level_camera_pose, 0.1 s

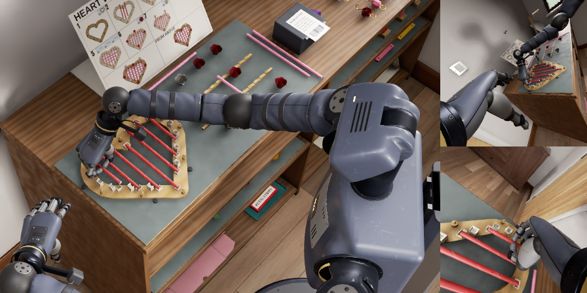R -229 1590 980, 6 100 6, -66 8 -74, 0, tips 17 37 105, 19 55 108, 6 44 64, -10 41 57, -21 41 52. L -271 1374 685, 8 91 40, -8 40 -91, 96, tips 15 12 123, 21 -106 124, 4 -106 125, -13 -107 122, -28 -104 102. Camera 1621, 5 83 56, 100 -5 0
R443897495506600506434508426000t500500500i500500500m500500500r500500500l500500500 L432843421508591540492540409096t500500500i500500500m500500500r500500500l500500500

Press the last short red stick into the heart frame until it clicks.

R443898495506600506434508426000t503521486i505480484m500501499
